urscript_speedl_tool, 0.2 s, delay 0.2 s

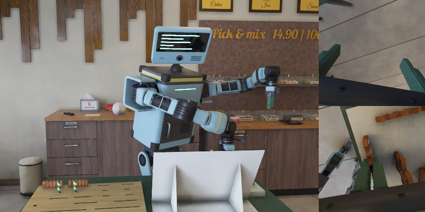R 362 507 1557, 0 100 0, 9 0 -100, 6. L 668 216 1782, -1 100 0, 48 1 88, 110. Base. Camera 1367, 0 12 99, 100 0 0

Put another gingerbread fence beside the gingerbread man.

speedl(in_tool([-0.002, 0.000, 0.006, 0.00, 0.00, 0.00]), a=5) # right
rq_move(214) # right
speedl(in_tool([0.000, 0.000, 0.000, 0.00, 0.00, 0.00]), a=5) # left
rq_move(0) # left
set_base([0.000, 0.000, 0.00])
